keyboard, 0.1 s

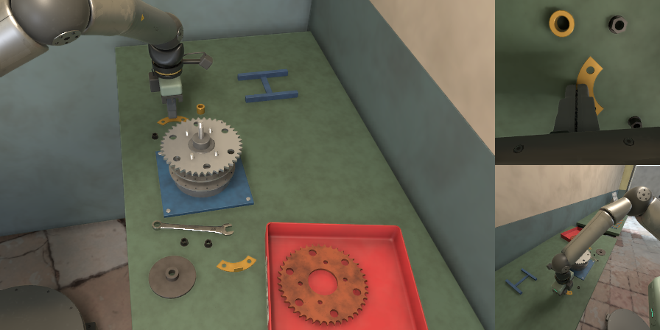R -151 761 891, 0 100 0, 22 0 -98, 0. Camera 777, 3 73 69, 100 -4 0

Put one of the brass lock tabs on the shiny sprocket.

> r5 x1
